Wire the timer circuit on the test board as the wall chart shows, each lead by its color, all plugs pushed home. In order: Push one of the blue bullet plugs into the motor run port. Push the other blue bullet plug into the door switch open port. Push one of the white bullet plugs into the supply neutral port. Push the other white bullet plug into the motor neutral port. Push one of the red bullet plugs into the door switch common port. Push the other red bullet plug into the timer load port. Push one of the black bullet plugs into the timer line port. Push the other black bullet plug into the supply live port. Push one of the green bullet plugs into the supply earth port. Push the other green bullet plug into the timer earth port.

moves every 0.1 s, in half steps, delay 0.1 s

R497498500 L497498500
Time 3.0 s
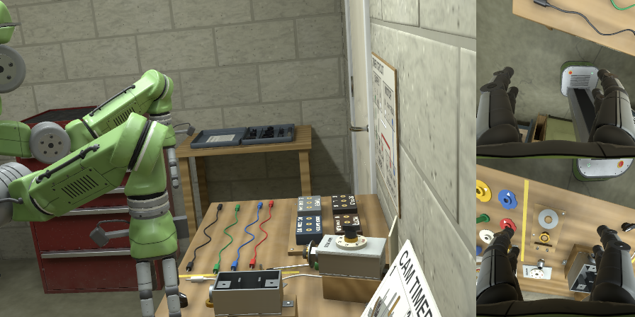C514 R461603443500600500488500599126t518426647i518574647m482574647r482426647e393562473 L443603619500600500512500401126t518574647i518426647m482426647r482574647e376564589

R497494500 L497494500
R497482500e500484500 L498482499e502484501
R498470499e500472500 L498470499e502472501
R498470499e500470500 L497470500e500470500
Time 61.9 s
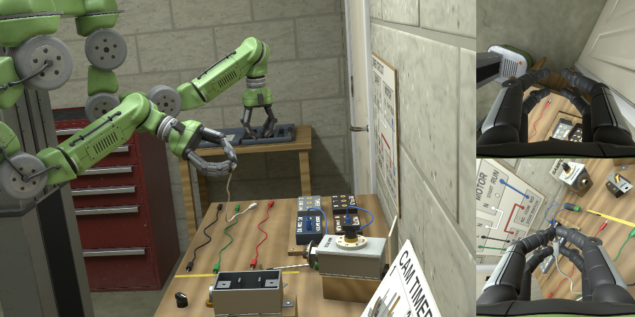C514 R488581555580551468439568458000t518494646i518507646m482513646r482489646e378568530 L510591674498600509598500520016t518516647i518484647m482484647r482517647e442555650

R494540454512522531500
R495542459512520531500
R496542462513520532500
R496542465513518532500
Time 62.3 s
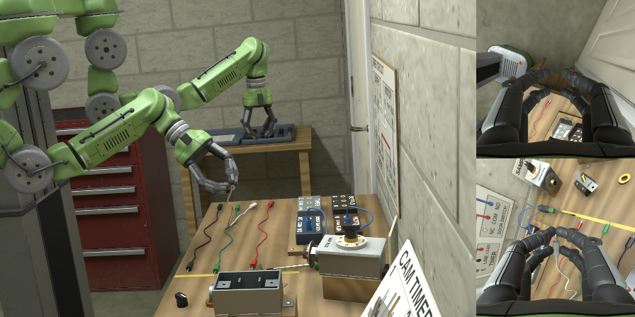C514 R487592544558573463418553477000t518494646i518507646m482513646r482489646e382567537 L510591674498600509598500520016t518516647i518484647m482484647r482517647e442555650

R498542469515518531500
R499544472516518532500
R499544472516518532500
R497546470513518532500
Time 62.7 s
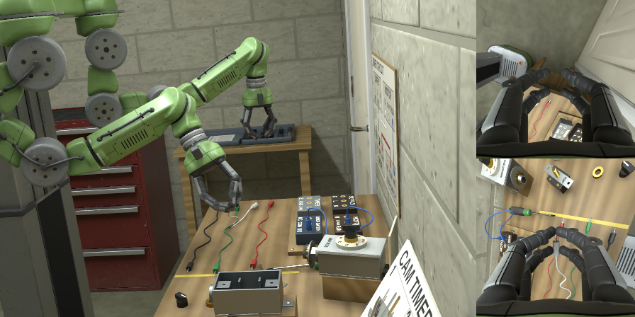C514 R486601539537586465407536492000t518494646i518507646m482513646r482489646e389565541 L510591674498600509598500520016t518516647i518484647m482484647r482517647e442555650

R497550473513516532500
R497552473515516531500
R499558474515516531500
R500570483514516528500
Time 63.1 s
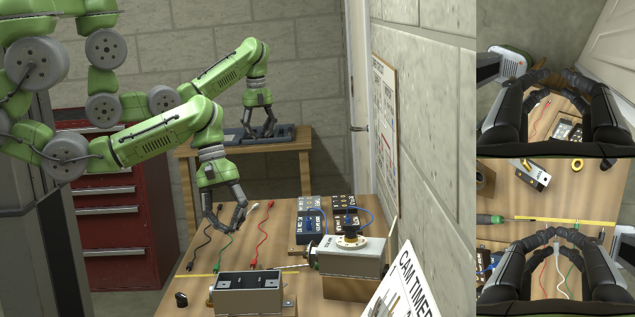C514 R485612533512595472401514506000t518494646i518507646m482513646r482489646e400564544 L510591674498600509598500520016t518516647i518484647m482484647r482517647e442555650

R501580496511512523500
R500574507506506512500
R499558512
R497532510t500499499i500499499m500497499r500502499
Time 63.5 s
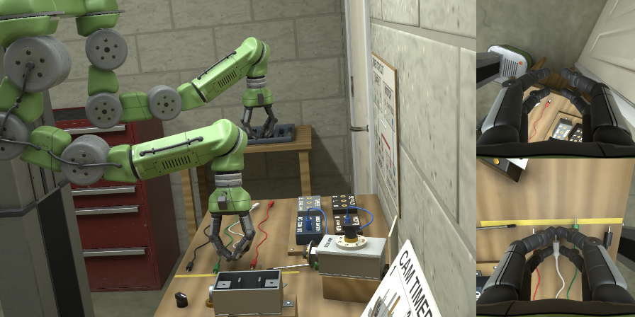C514 R486629533496597478401499514000t518494646i518507646m482513646r482489646e411568544 L510591674498600509598500520016t518516647i518484647m482484647r482517647e442555650

Rt500494500i500505500m500501500r500498500
Rt500491501i500509501m500503501r500495501
Rt500492501m500504501
Rm500505501r500495501
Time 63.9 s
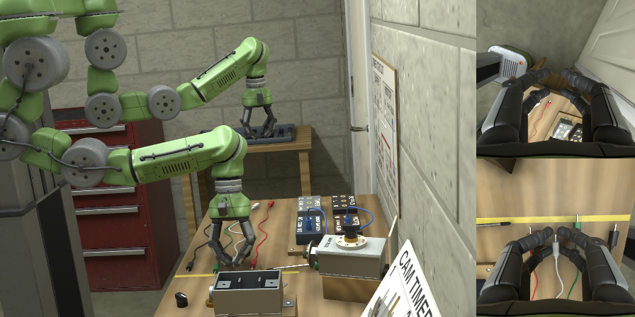C514 R485630534497597478401500514012t518486647i518514647m482513646r482487646e410569544 L510591674498600509598500520016t518516647i518484647m482484647r482517647e442555650

hold
Rt500499500m500505501r500495501
R497498500m500505501r500495501
R497482500m500505501r500495501
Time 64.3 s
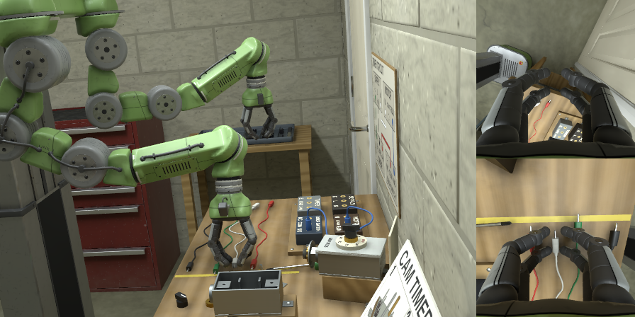C514 R486630534497597478401500514016t518484647i518516647m482516646r482484646e410569544 L510591674498600509598500520016t518516647i518484647m482484647r482517647e442555650

R498468499m500504501r500496501
R498472499m500500501r500500501
Rm500498500r500502500
hold
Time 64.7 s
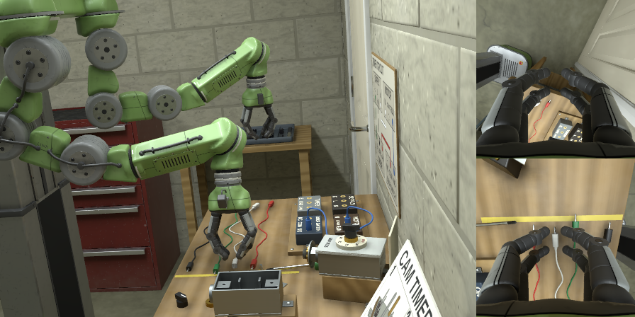C514 R485625534497597478401500513016t518484647i518516647m482518647r482482647e410567544 L510591674498600509598500520016t518516647i518484647m482484647r482517647e442555650

R498498499
R498492499497500500500 L498500496503502500500
R497458498489500502500e508494503 L494508478514508498500e500502497
R498424496479500502500 L489518457525514496500
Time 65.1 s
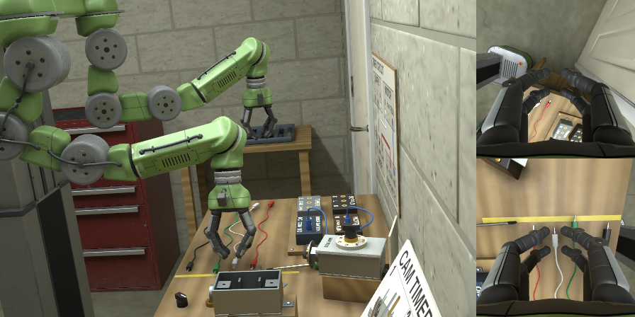C514 R485622534496597474401500513016t518484647i518516647m482517647r482483647e411566544 L510591673498599512598500518016t518516647i518484647m482484647r482517647e441556648

R500420497479500502500e516486509 L484524444532518494500e478526476
R497440498483500503500 L483524443532518494500
R498466499 L484524444532518494500
R498488499496500502500 L486526445532518494500
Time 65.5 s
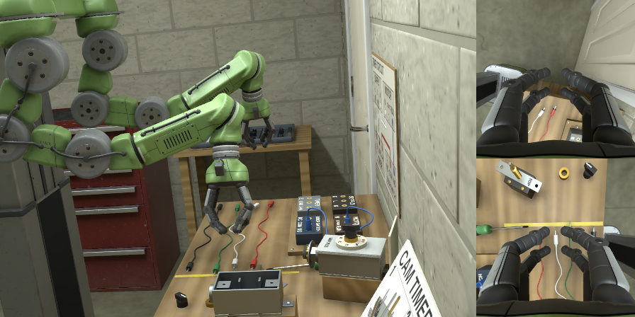C514 R485609533496593463401500513016t518484647i518516647m482517647r482483647e413563546 L507596662505594535600493504016t518516647i518484647m482484647r482517647e432564641

L486526445531518495500
L486526445531518495500
L485526446531518495500
L485528446532518494500
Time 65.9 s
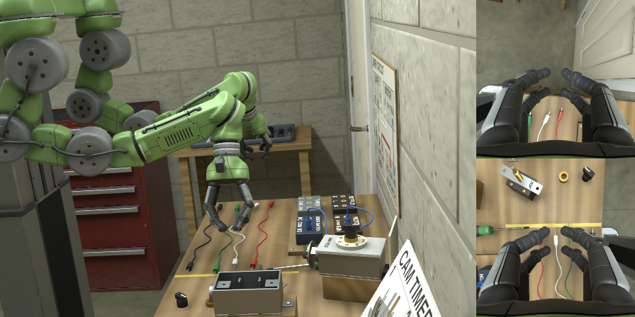C514 R486609533495593463401500513016t518484647i518516647m482517647r482483647e413563546 L505601652513585552599490491016t518516647i518484647m482484647r482517647e427570637

L485528446532518494500
L485530446531518495500
L485532446531518495500
L485536446531518495500
